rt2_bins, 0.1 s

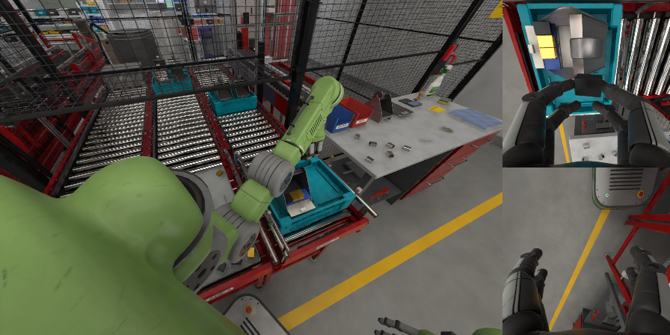R 355 -292 97, 0 0 -100, 0 100 0, 126, tips 18 -74 147, 18 74 147, -18 74 147, -18 -74 147. L 635 252 316, 4 5 -100, 47 88 7, 31, tips 18 23 146, 18 -24 147, -18 -16 145, -18 18 145. Base. Head 43 46. Camera 94 55 774, 51 48 -72, 68 -73 0

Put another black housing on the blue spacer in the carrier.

0 128 128 128 128 128 128 0 128 128 128 128 128 128 128 128 128 128 128 128 120 113 116 126 129 129 223 128 128 128 128 128 128 128 128 128 128 128 128 128 128 128 128 128
